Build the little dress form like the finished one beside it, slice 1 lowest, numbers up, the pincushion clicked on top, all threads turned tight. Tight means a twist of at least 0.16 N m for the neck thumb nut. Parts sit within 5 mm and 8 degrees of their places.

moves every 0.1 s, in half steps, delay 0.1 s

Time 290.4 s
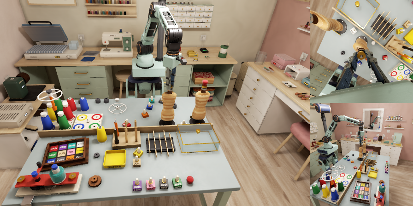C535 R527632488500600500435500424028e509548573

R499500502500560500500
R499500502500522500500
hold
hold
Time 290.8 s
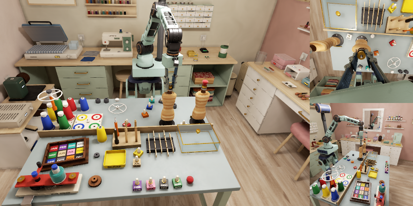C535 R527632488500600500408500460028e511549574

R499500502500500500510
R499500502500500500508
hold
hold
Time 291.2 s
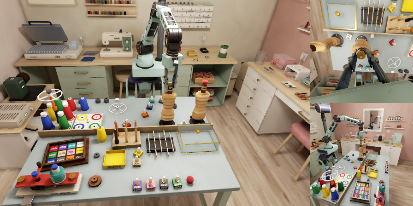C535 R527632488500600500408500461039e511549574

R501500498500492500500
R501500498500456500500
R500500500500418500500
R500500500500400500500
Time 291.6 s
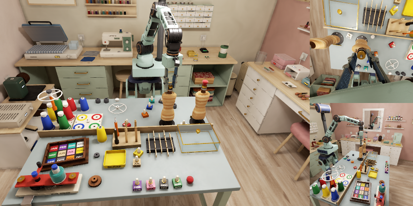C535 R527632488500600500415500448036e510549573

R500500500500396500500
R500500500500398500500
R500500500500398500500
R500500500500398500500
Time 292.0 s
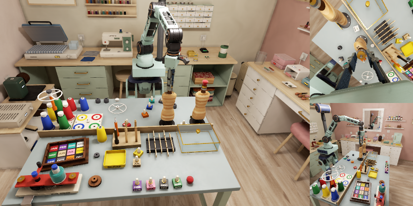C535 R527632488500600500475500403036e507548572

R500500500500398500500
R500500500501396498500
R499500502501398498500
R500500500500396500500
